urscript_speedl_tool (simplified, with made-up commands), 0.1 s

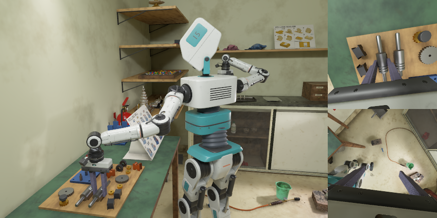R 484 320 1853, 0 100 0, 86 0 51, 128. L -307 622 936, 0 100 0, -98 1 20, 35. Base. Camera 659, -1 24 97, 100 2 0

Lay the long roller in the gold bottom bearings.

right: speedl(in_tool([0.000, 0.000, 0.000, 0.00, 0.00, 0.00]), a=5)
right: rq_move(0)
left: speedl(in_tool([-0.139, 0.053, -0.096, 0.00, 0.00, 0.00]), a=5)
left: rq_move(204)
set_base([0.000, 0.000, 0.00])
